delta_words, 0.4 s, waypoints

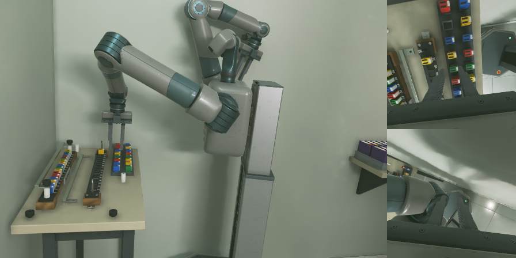R 239 129 1645, -32 94 8, 86 26 43, 30. L -314 469 1372, -1 100 1, 98 1 20, 37. Base. Camera 545, 2 25 97, 100 -9 0

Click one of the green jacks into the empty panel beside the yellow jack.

R left 1 L right 7 down 41 near 2 tipaway 0 B500500500
